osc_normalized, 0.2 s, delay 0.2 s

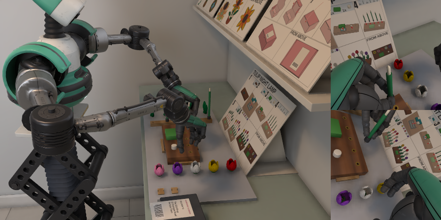R 472 -188 155, 0 0 -100, 61 79 0, 47, tips 15 16 125, 24 77 125, 6 78 126, -10 40 66, -21 39 59. L 476 -18 163, -4 -52 -85, -100 7 1, 0, tips 15 -37 124, 17 -56 125, 7 -45 63, -10 -43 56, -22 -42 51. Base. Camera 456 -1187 723, -5 91 -40, 100 4 -2

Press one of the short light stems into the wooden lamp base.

[0.000, 0.000, 0.000, 0.000, 0.000, 0.000, 0.02, 0.000, 0.000, 0.000, 0.000, 0.000, 0.000, 0.000, 0.000, 0.000, 0.000, 0.000, 0.000, 0.000, 0.000, 0.000, 0.004, -0.007, -0.152, 0.000, 0.000, 0.000, 0.99, 0.000, 0.000, 0.000, 0.000, 0.000, 0.000, 0.000, 0.000, 0.000, 0.000, 0.000, 0.000, 0.000, 0.000, 0.000, 0.000, 0.000, 0.000]
